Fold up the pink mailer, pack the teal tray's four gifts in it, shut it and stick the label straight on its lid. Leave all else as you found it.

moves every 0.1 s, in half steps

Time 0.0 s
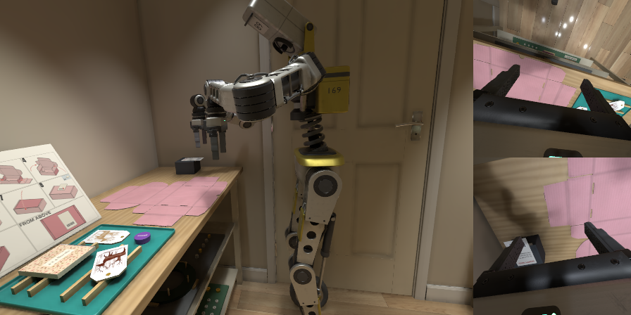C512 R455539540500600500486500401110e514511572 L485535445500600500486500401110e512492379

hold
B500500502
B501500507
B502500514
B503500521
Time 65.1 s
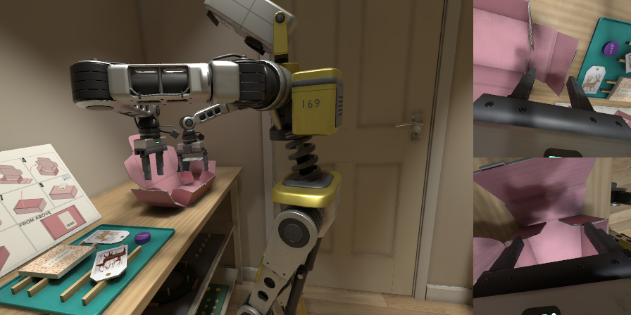C512 R449563507505600499596495474109e509487535 L429549434498600495473495404056e435482366

L468508407491500501500e524500430
L475522426489500502500e519506451
L485550457486500504500e504512489
L495570490486500504500
L502550524493500502500
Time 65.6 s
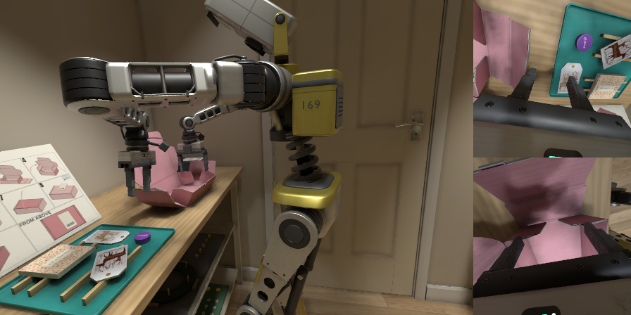C512 R450563507505600499596495474109e509487535 L424558418496599484473484405056e437485358

L509518548501500498500
L512504557505500498500
L514504558507500498500
L515502560511500498500
L515500560516500495500
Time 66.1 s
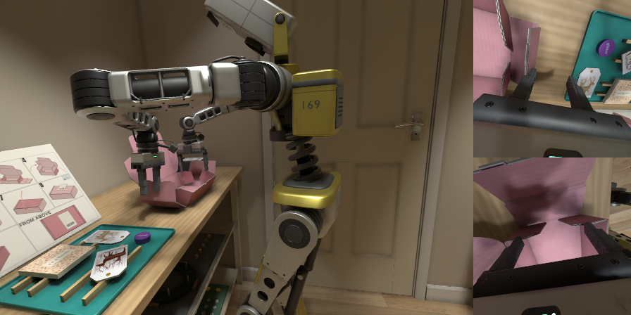C512 R449563507505600499596495474109e509487535 L428560430497599488472487405055e434487368

L516502565519500494500e495500521
R508528501 L514504558515500494500
L507502536510500497500
hold
hold
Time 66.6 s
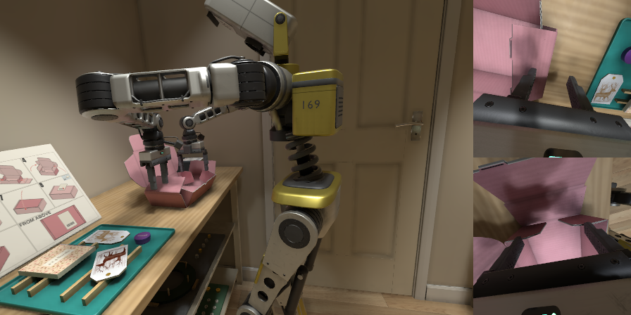C512 R450563507505600499597495475109e510487535 L431559442500600500472500404056e433487372

hold
hold
R499532502501502498460
R492538504502502507460 L497504501
R490540503502502513460
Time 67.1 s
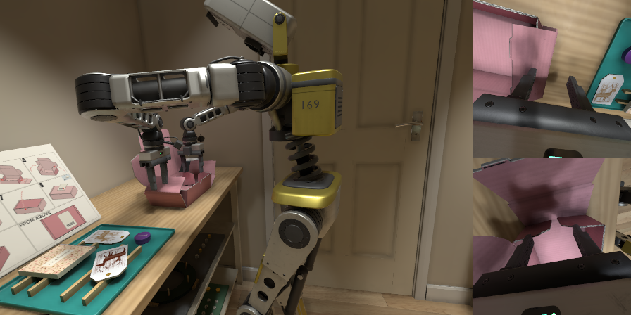C512 R448565508499600500597501474061e510487535 L431559443501600501472501404056e433487372

R490534503503504516480
R493530502503504510500
hold
hold
R498526499 L500512517522498497500
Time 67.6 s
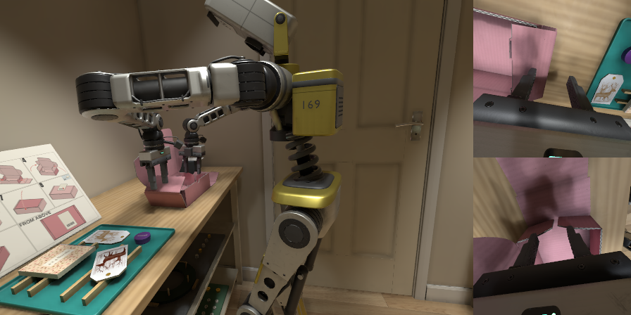C512 R447566508494600503596507472051e511487536 L431559443500600503472503404056e433487372

Re497502497 L503518535544498494500
R500526500 L503520541546498495500
L502522543539496498500
L504522544521496505500
R498526499 L503520539504496512500
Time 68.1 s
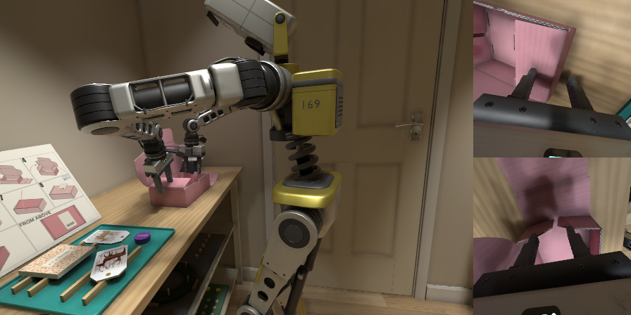C512 R447566508493600503596507472051e511486536 L433564454500594535475533409056e436494364

L500516538488496517500
L499514534477494524500
L492518525473494531500
L483524513474496533500
L473528510482498534500e498502563
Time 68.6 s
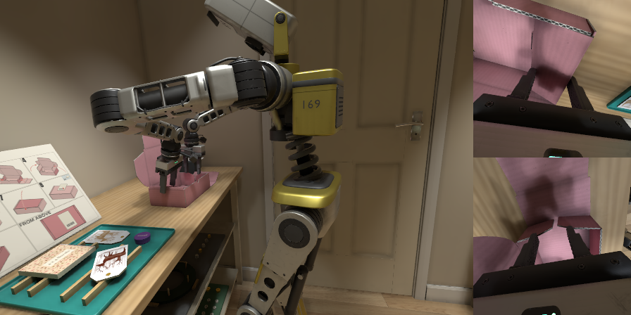C512 R447566508494600503596507472050e511486536 L431568459473595514473507404057e433494383

L469534504489498532500
L467536493497500528500
L468532483504500527500
L473524480506498521500
L480518485504500514500
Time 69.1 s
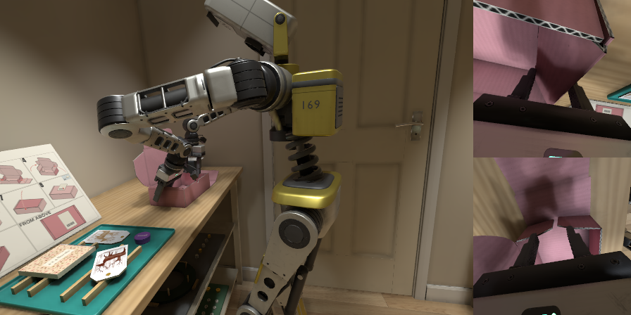C512 R447566508494600502596507472051e511486536 L425575457451586514473500404056e433498386

L486510491502500507500
hold
hold
hold
L493508502501502504460
L488512504501502509460
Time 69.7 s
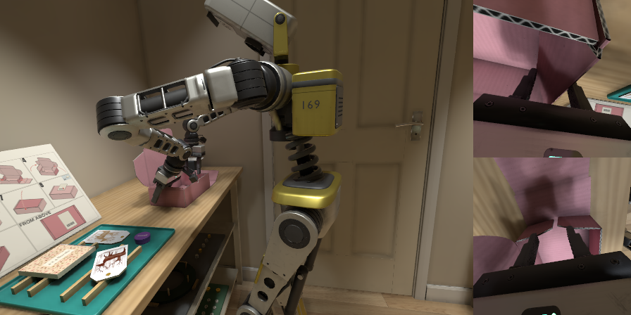C512 R447566508493600502596507472051e511486536 L424576457449584516472501404039e433499385

L485512499499500508469
L490510499
L494510504499500502500
R502526505 L494514504
L494522504
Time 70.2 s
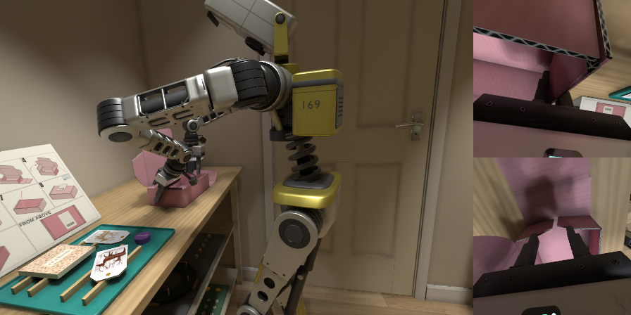C512 R447566507493600502596507472050e511486536 L422576456446583516471500404012e434500385

L496534505499500502497
L496546505500500500497e505520516
L498552506499500497504
L498550506
R502526505
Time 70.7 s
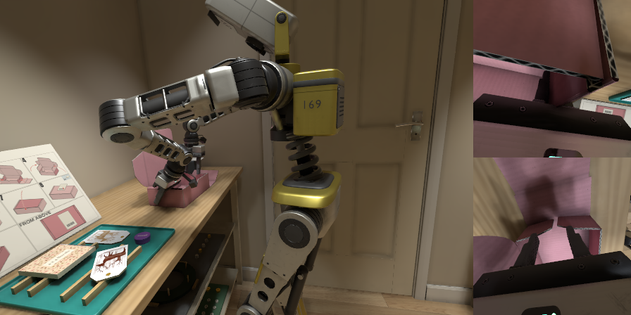C512 R447566507493600502596508472050e511487536 L422579456447583516472500404011e434501386

hold
hold
L497540509501502504507
hold
hold
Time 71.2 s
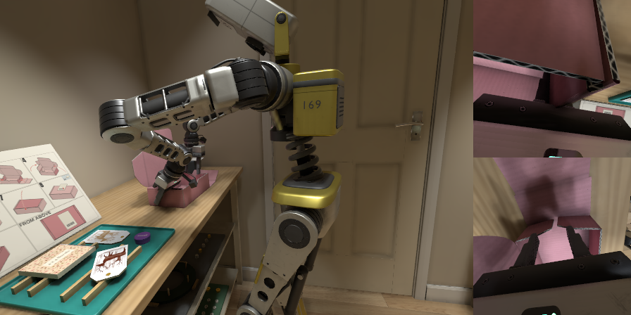C512 R447566507493600502596508472050e511487536 L422579455447583515472500404010e434501386

hold
R503526503 L494522504
L493506502
R502526505 L493502502
L492504504502502505500
L492512504
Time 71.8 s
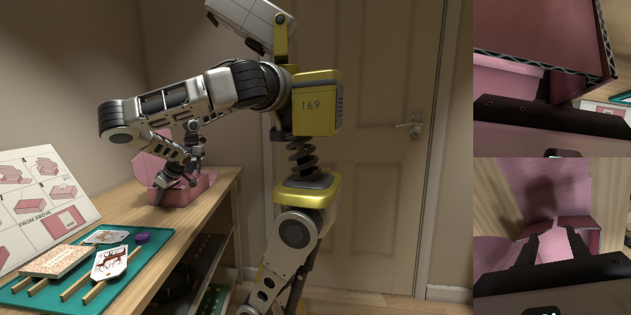C512 R447566507493600502596507472050e511486536 L422579455447584515472500404009e434501385

L493522502
L493530502
L493540502
hold
L494540500501502504500
